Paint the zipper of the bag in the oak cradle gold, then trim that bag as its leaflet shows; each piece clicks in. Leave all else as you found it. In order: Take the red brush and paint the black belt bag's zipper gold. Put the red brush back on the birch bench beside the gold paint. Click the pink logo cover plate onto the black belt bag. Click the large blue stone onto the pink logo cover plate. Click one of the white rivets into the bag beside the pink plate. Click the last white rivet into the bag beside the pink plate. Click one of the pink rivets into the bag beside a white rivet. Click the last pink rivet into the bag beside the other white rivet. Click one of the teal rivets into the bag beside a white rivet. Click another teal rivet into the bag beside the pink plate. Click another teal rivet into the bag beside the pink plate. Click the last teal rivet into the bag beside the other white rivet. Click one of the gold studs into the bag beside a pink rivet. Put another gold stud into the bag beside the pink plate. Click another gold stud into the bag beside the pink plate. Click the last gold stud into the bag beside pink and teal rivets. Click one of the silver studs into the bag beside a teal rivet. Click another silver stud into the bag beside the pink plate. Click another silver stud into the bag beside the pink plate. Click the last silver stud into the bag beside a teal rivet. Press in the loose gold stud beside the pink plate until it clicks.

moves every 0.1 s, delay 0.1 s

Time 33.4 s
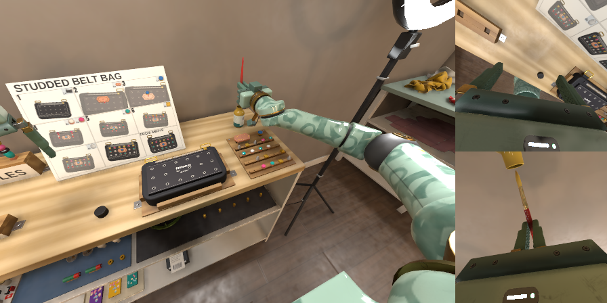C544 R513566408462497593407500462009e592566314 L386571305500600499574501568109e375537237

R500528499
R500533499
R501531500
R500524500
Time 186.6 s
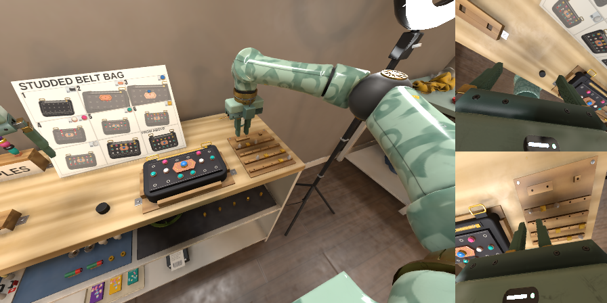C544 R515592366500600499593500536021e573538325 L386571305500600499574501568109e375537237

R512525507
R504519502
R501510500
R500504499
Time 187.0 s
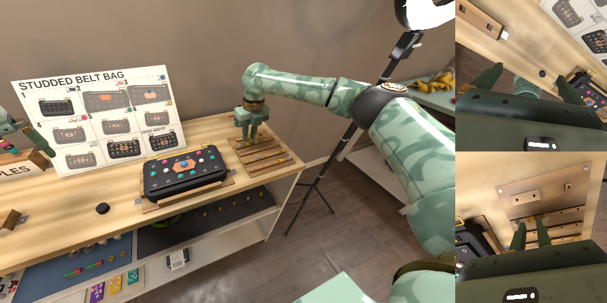C544 R521601369500600500593500536021e577543324 L386571305500600499574501568109e375537237

hold
hold
hold
R500505499
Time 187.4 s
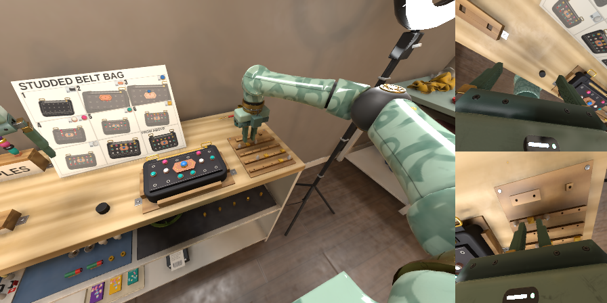C544 R521602369500600500593500536021e577544324 L386571305500600499574501568109e375537237

R499512499
R500513499
R500510500
hold
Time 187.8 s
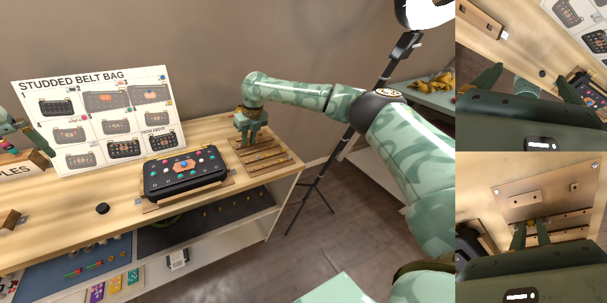C544 R520607369500600500593500536021e577547324 L386571305500600499574501568109e375537237

R500501499
hold
R500500499500500500485
hold
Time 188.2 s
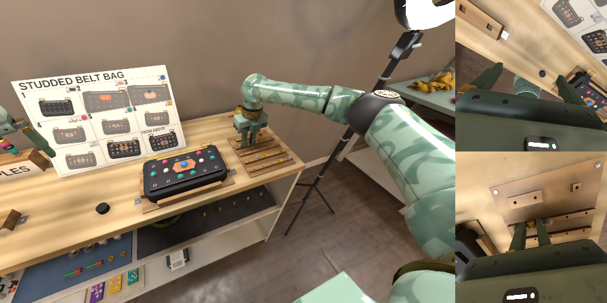C544 R520607368500600500593500536021e577547324 L386571305500600499574501568109e375537237

R500499500
hold
hold
hold
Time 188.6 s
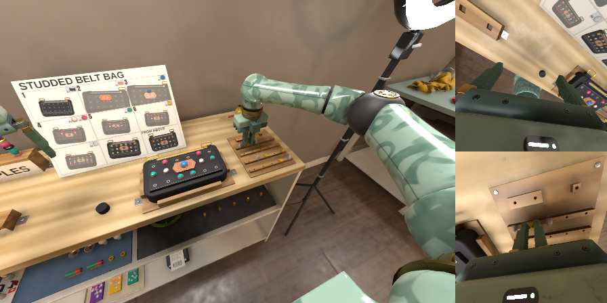C544 R520607369500600500593500536013e577547324 L386571305500600499574501568109e375537237

R500493499
R500487499
R500479499
R500472499
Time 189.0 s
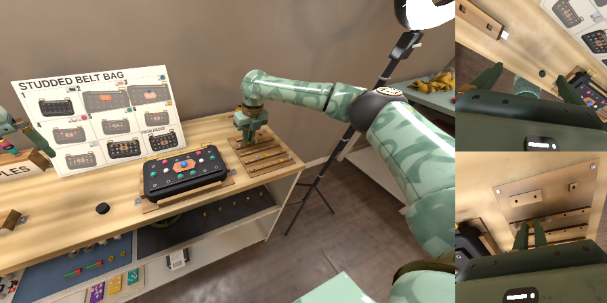C544 R520602368500600500593500536013e577544324 L386571305500600499574501568109e375537237

R494464496
R486461491
R474469484
R464482478
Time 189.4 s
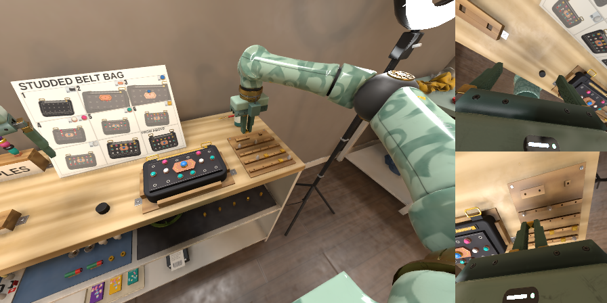C544 R514587365500600501593500536013e574536325 L386571305500600499574501568109e375537237

R459492476
R458497476
R458500475
R460500476
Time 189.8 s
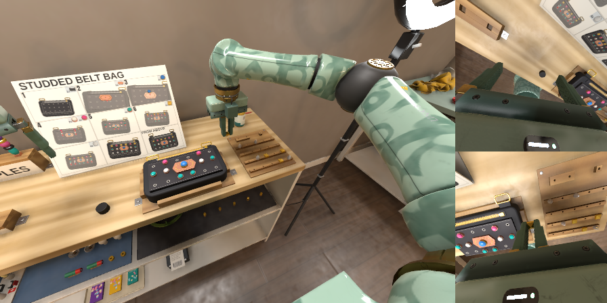C544 R498586356501600500593499536013e565534326 L386571305500600499574501568109e375537237

R468504481
R478508487
R489509493
R497507497
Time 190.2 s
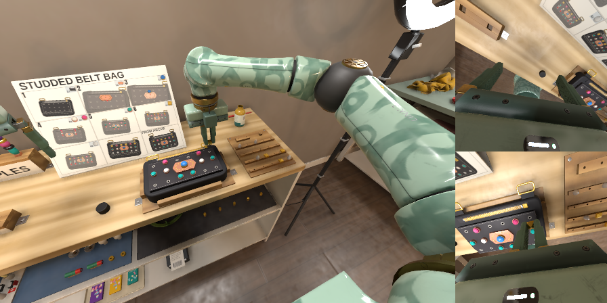C544 R485588348500600500593500536013e553534326 L386571305500600499574501568109e375537237

R501506499
R501505500
hold
hold
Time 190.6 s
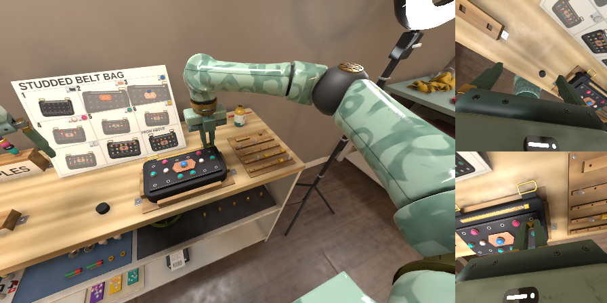C544 R485591348500600500593500536013e553535326 L386571305500600499574501568109e375537237

hold
R501504499
R501508500
R501509500
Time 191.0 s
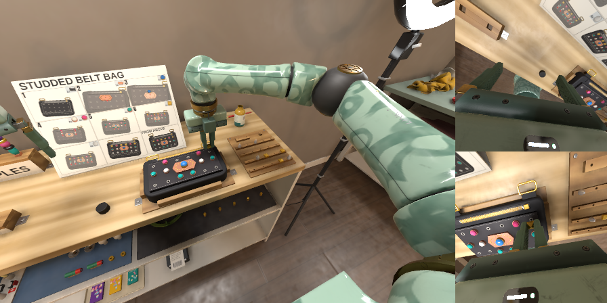C544 R485592348500600500593500536013e554536326 L386571305500600499574501568109e375537237

R500508499
R500506499
R500504500
R500502500
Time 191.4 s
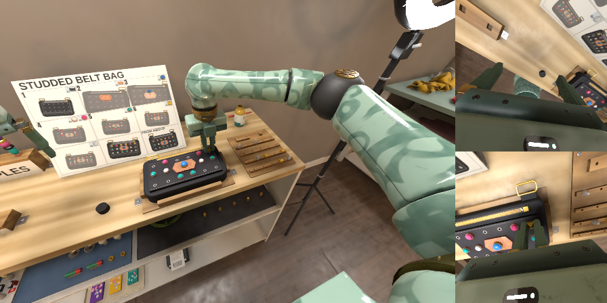C544 R485595348500600500593500536013e554538326 L386571305500600499574501568109e375537237

hold
hold
R501504499
R501508499
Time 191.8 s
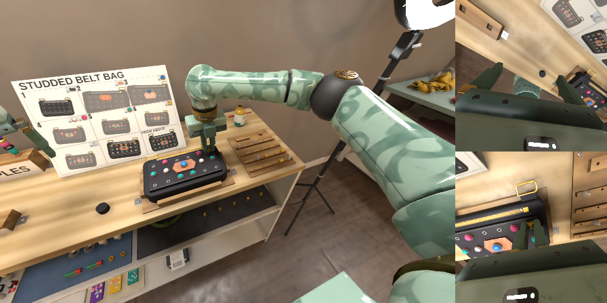C544 R485597348500600501593500536013e554539326 L386571305500600499574501568109e375537237

R500508500
R500509500
hold
R501507500
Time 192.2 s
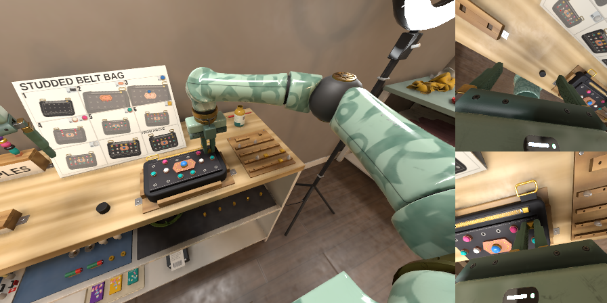C544 R485597349500600501593500536013e553539327 L386571305500600499574501568109e375538238

R501502500
R501497500
hold
R500496500500500500500
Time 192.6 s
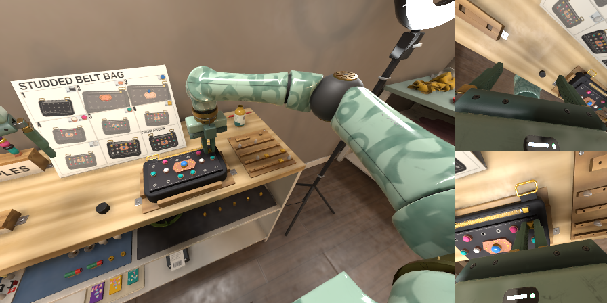C544 R485597348500600500593500536013e554539326 L386571305500600499574501568109e375537237

hold
hold
R501500500
R501501500500500500510
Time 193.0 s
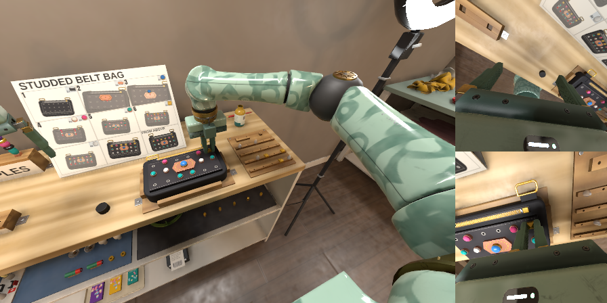C544 R485596348500600500593500536013e553539326 L386571305500600499574501568109e375537237

R501501500500500500506
hold
hold
hold
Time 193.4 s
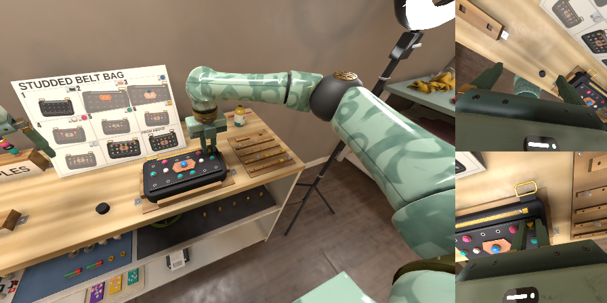C544 R485597349500600500593500536019e553539326 L386571305500600499574501568109e375537237

hold
hold
R504486499
R511474500500500500504
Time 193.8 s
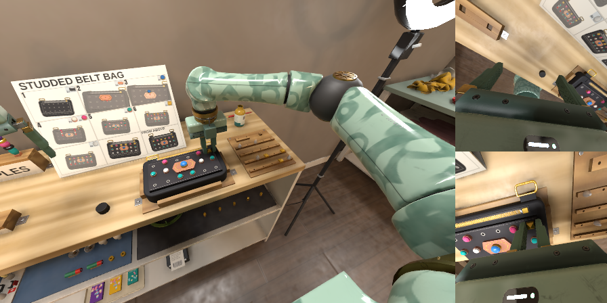C544 R486595348500600500593500536019e554537326 L386571305500600499574501568109e375537237

R529480502
R547493504
R555499505
R556500505e549506491
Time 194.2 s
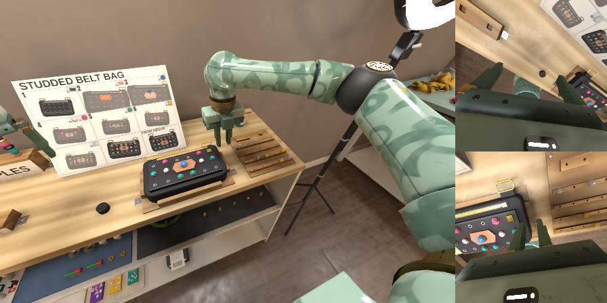C544 R500590350500600500593500536023e565535326 L386571305500600499574501568109e375537237

R556500505
R555501505
R553507504
R548514504
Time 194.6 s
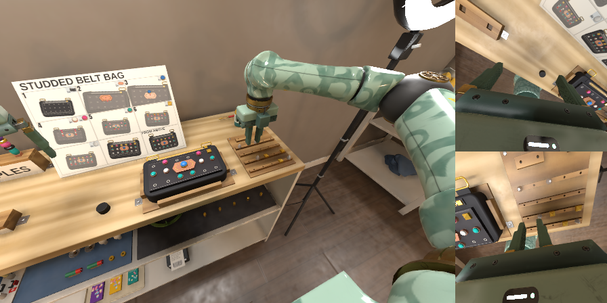C544 R524590352500600500593500536023e586537321 L386571305500600499574501568109e375538237

R531522503
R515525501
R505519500
R501511499
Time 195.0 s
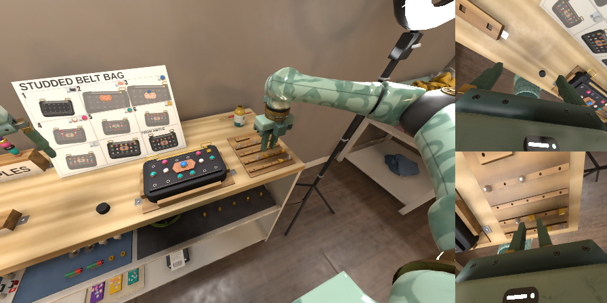C544 R536600353500600500593500536023e597542316 L386571305500600499574501568109e375538237

hold
hold
hold
R500506500
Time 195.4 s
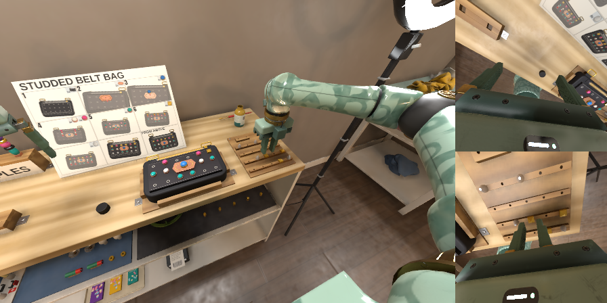C544 R536602353500600500593500536023e597543316 L386571305500600499574501568109e375538237

R501513500
R501514500
R500510500
R500505499
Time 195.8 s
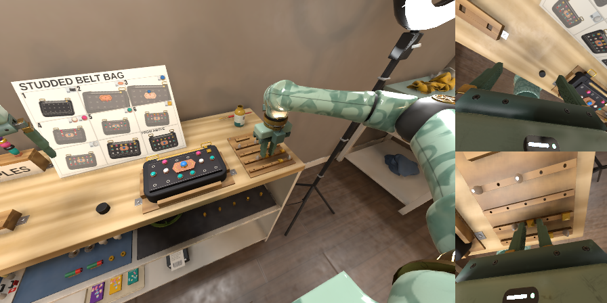C544 R536607353500600500593500536023e597545316 L386571305500600499574501568109e375538237

hold
hold
R500499500500500500484
hold
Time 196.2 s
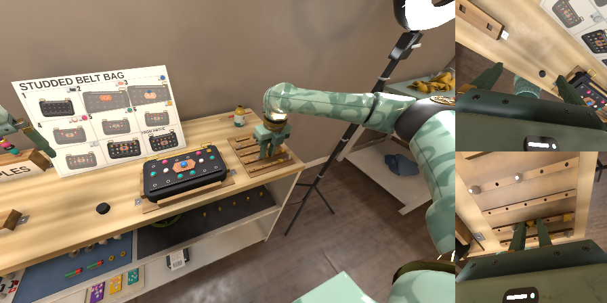C544 R536608353500600500593500536023e597546316 L386571305500600499574501568109e375538237

hold
hold
hold
hold
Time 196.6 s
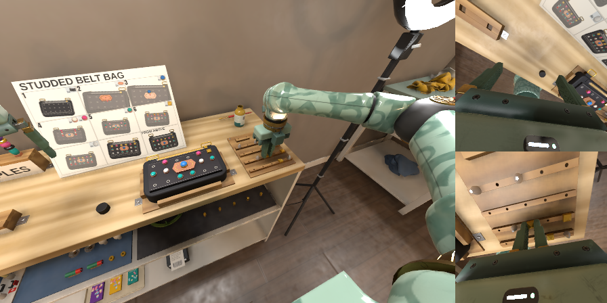C544 R536608353500600500593500536013e597546316 L386571305500600499574501568109e375538237

R500494499
R500487499
R500477499
R499469499
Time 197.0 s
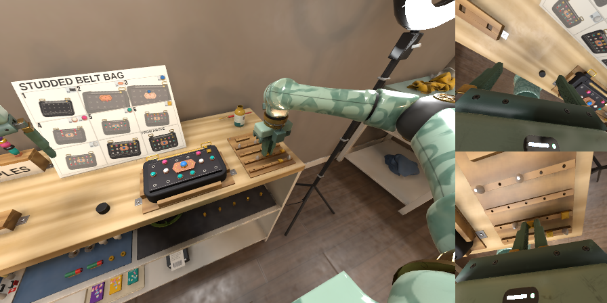C544 R536602353500600500593500536013e597544316 L386571305500600499574501568109e375538237

R491463498
R479461496
R465471494
R454485492
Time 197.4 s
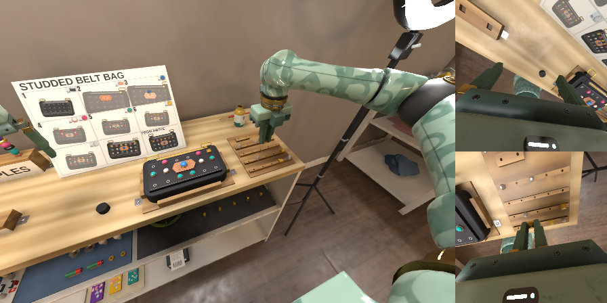C544 R529588352500600500593500536013e594538317 L386571305500600499574501568109e375538237

R450494491
R449498491
R449500491
R448500491
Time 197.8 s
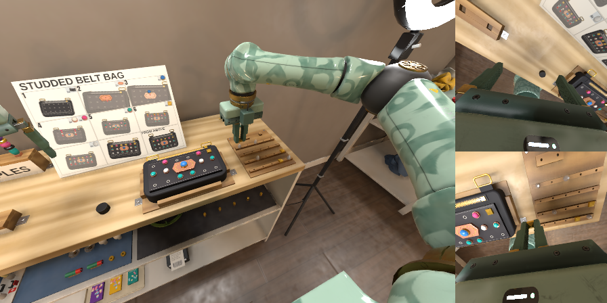C544 R507586348501600499593499536013e577534324 L386571305500600499574501568109e375538237

R448500490
R448499490
R449499491
R451500491
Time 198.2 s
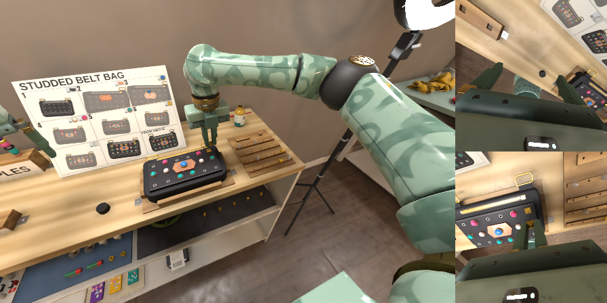C544 R484586345501600500593499536013e556532326 L386571305500600499574501568109e375538237

R460505493
R472509495
R486509498
R496507500
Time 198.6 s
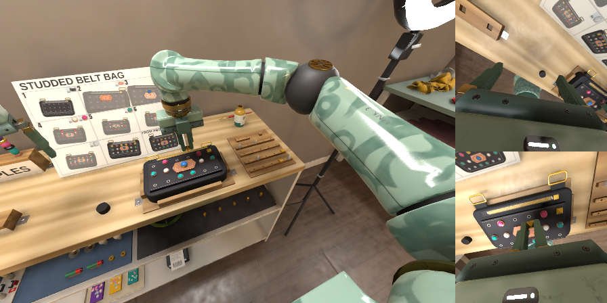C544 R469588342501600500593499536013e539533324 L386571305500600499574501568109e375538237

R500506500
R501505499
hold
hold
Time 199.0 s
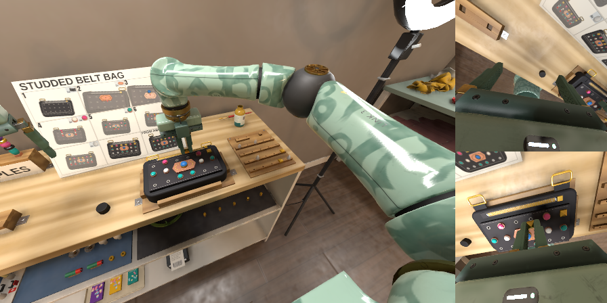C544 R468591342500600500593500536013e538535324 L386571305500600499574501568109e375538237

hold
R500506500
R500512500
R500512500
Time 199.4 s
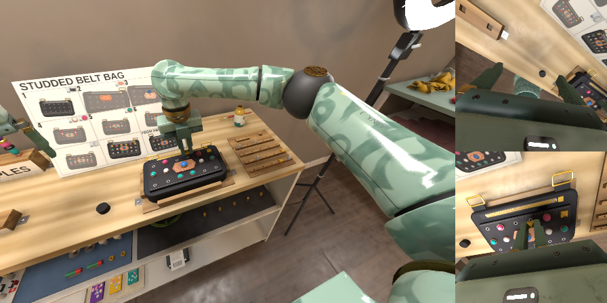C544 R468593342500600500593500536013e538536324 L386571305500600499574501568109e375538237

R500508500
R500506499
R500507499
hold
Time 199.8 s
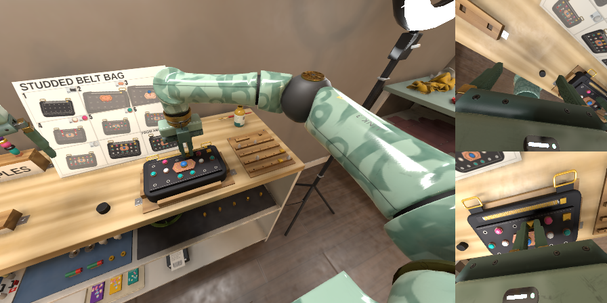C544 R468595343500600501593500536013e537538324 L386571305500600499574501568109e375538238

hold
R501503499
R501500499
hold
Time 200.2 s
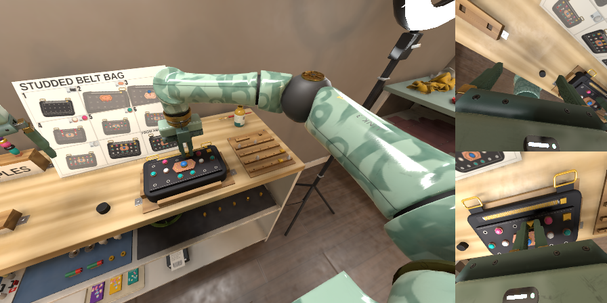C544 R468595342500600500593500536013e538538324 L386571305500600499574501568109e375538237

hold
hold
R500501498
hold
